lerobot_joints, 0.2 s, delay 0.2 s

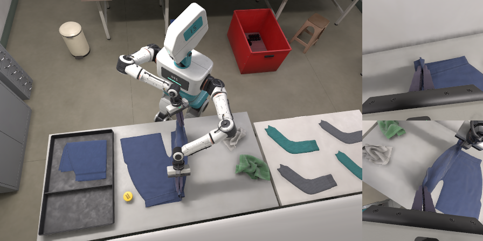R joints 119 -1 -95 106 100 -59 43, 316 175 206, 17 38 -91, 91 -41 0, 4. L joints 108 41 -128 86 -115 64 -84, 641 381 95, 47 40 -79, 65 -76 0, 6. Torso joints 324. Base. Camera 860 433 1429, -41 -20 -89, -55 83 7
{"right_j1.pos": 118.9, "right_j2.pos": -1.4, "right_j3.pos": -94.8, "right_j4.pos": 105.9, "right_j5.pos": 99.9, "right_j6.pos": -58.9, "right_j7.pos": 43.4, "right_grip.pos": 3, "left_j1.pos": 108.3, "left_j2.pos": 40.6, "left_j3.pos": -127.7, "left_j4.pos": 85.9, "left_j5.pos": -115.1, "left_j6.pos": 63.9, "left_j7.pos": -84.0, "left_grip.pos": 5, "t1.pos": 324.2, "forward.pos": 0.0, "left.pos": 0.0, "turn_left.pos": 0.0}

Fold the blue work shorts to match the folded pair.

{"right_j1.pos": 118.4, "right_j2.pos": -2.5, "right_j3.pos": -94.3, "right_j4.pos": 105.0, "right_j5.pos": 99.8, "right_j6.pos": -59.0, "right_j7.pos": 42.3, "right_grip.pos": 3, "left_j1.pos": 108.9, "left_j2.pos": 42.7, "left_j3.pos": -128.5, "left_j4.pos": 87.6, "left_j5.pos": -116.4, "left_j6.pos": 64.6, "left_j7.pos": -82.7, "left_grip.pos": 5, "t1.pos": 324.8, "forward.pos": 0.0, "left.pos": 0.0, "turn_left.pos": -0.8}
